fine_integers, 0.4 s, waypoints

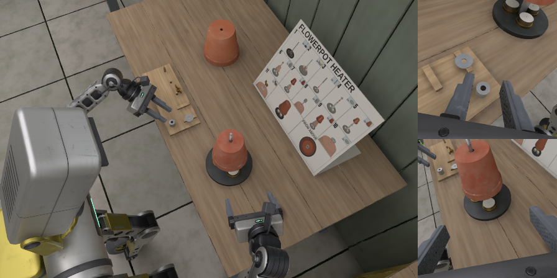R 468 -96 198, 21 79 -57, 97 -26 0, 104. L 372 324 77, 56 -56 -61, -71 -70 -1, 34. Base. Camera 290 -289 1079, 16 41 -90, 91 -42 -3
46801,-9627,19799,-18854,-14475,-9817,10354,37232,32410,7664,23579,-9861,11602,3408,0,0,0

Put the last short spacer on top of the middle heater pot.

46796,-9624,19807,-18850,-14475,-9818,10354,38474,31224,3217,23581,-9863,11610,3408,-17,2,2
